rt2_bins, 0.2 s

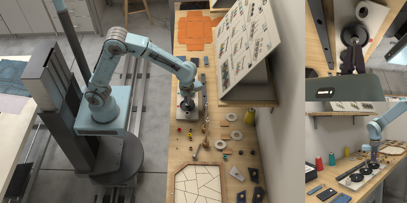R 522 -50 72, 0 0 -100, -90 -43 0, 7. Base. Camera 535 -960 1169, -13 63 -77, 99 8 -10

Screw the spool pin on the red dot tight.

0 129 129 128 128 128 63 255 128 128 128
